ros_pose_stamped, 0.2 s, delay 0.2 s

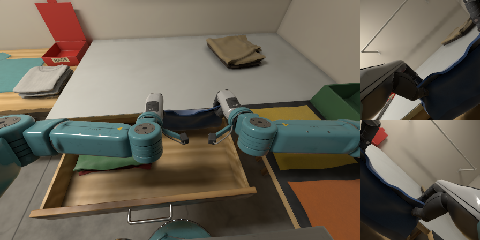R 513 -171 904, 52 0 -86, 86 0 52, 2, tips 17 33 125, 22 50 126, 7 51 126. L 517 36 904, 51 0 -86, -86 0 -51, 2, tips 16 -33 126, 21 -49 125, 2 -50 125. Base. Head -5 52. Camera 170 -7 1288, 61 -5 -79, -9 -100 0
right_pose: {position: {x: 0.5127, y: -0.1713, z: 0.9043}, orientation: {x: 0.680, y: 0.682, z: 0.190, w: 0.189}}
right_gripper: {position: 0.0021}
right_thumb: {thumb_x: 0.0165, thumb_y: 0.0334, thumb_z: 0.1247}
right_index: {index_x: 0.0216, index_y: 0.0502, index_z: 0.1257}
right_middle: {middle_x: 0.0066, middle_y: 0.0507, middle_z: 0.1258}
left_pose: {position: {x: 0.5173, y: 0.0360, z: 0.9044}, orientation: {x: -0.684, y: 0.680, z: -0.187, w: 0.188}}
left_gripper: {position: 0.0016}
left_thumb: {thumb_x: 0.0156, thumb_y: -0.0327, thumb_z: 0.1256}
left_index: {index_x: 0.0212, index_y: -0.0491, index_z: 0.1253}
left_middle: {middle_x: 0.0017, middle_y: -0.0496, middle_z: 0.1251}
base: {forward: 0.0000, left: 0.0000, turn_left: 0.000}
head: {pan: -0.089, tilt: 0.909}

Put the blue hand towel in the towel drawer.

right_pose: {position: {x: 0.5176, y: -0.1706, z: 0.8774}, orientation: {x: 0.680, y: 0.683, z: 0.190, w: 0.189}}
right_gripper: {position: 0.0000}
right_thumb: {thumb_x: 0.0193, thumb_y: 0.0702, thumb_z: 0.1075}
right_index: {index_x: 0.0180, index_y: 0.0253, index_z: 0.1125}
right_middle: {middle_x: 0.0051, middle_y: 0.0381, middle_z: 0.1184}
left_pose: {position: {x: 0.5224, y: 0.0364, z: 0.8786}, orientation: {x: -0.683, y: 0.679, z: -0.191, w: 0.191}}
left_gripper: {position: 0.0000}
left_thumb: {thumb_x: 0.0196, thumb_y: -0.0726, thumb_z: 0.1062}
left_index: {index_x: 0.0175, index_y: -0.0255, index_z: 0.1124}
left_middle: {middle_x: 0.0050, middle_y: -0.0390, middle_z: 0.1183}
base: {forward: 0.0000, left: 0.0002, turn_left: 0.000}
